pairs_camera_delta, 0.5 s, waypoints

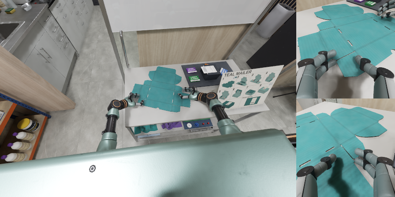R 273 -51 869, -58 -24 78, 73 -58 36, 40, tips 0 -29 145, 12 28 146, -12 28 146. L -63 1 839, 61 -22 76, 69 61 -38, 40, tips 0 29 146, 12 -28 146, -12 -28 146. Base. Head -7 60. Camera 754, 0 -49 -87

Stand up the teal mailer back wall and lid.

R: position x=-6 y=+7 z=-2 rotation rx=+0.0 ry=-0.9 rz=-1.8 grip=-1 thumb thumb_x=+0 thumb_y=+0 thumb_z=+0 index index_x=+0 index_y=+0 index_z=+0 middle middle_x=+0 middle_y=+0 middle_z=+0 | L: position x=+0 y=+5 z=-1 rotation rx=+0.0 ry=+0.0 rz=+0.0 grip=+1 thumb thumb_x=+0 thumb_y=+0 thumb_z=+0 index index_x=+0 index_y=+0 index_z=+0 middle middle_x=+0 middle_y=+0 middle_z=+0 | base forward=+0 left=+0 turn_left=+0.0
